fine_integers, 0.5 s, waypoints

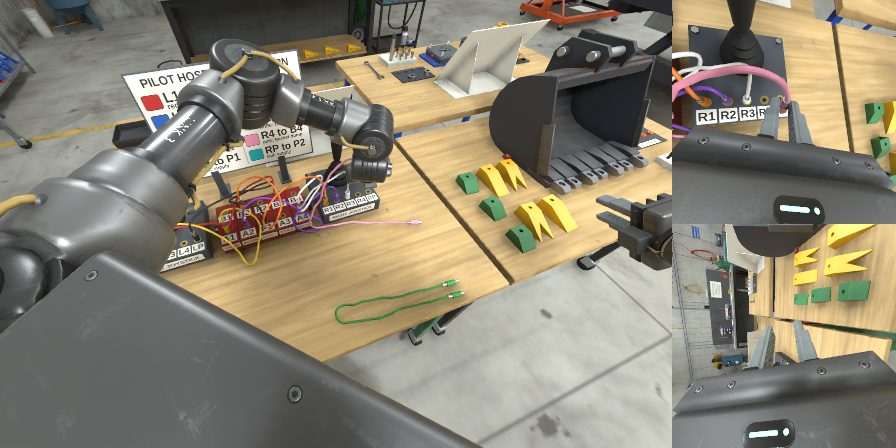R 634 -302 306, 83 35 -44, -20 -56 -81, 27. L 673 193 169, 64 20 -74, 48 -86 18, 13. Base. Head 25 53. Camera 117 31 692, 54 26 -80, 42 -91 0
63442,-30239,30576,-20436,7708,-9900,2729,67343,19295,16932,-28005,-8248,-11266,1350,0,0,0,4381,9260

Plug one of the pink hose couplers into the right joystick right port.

63452,-30231,30551,-20438,7709,-9902,2729,68656,21677,10332,-26953,-4850,-12030,0,0,3,0,4371,9260
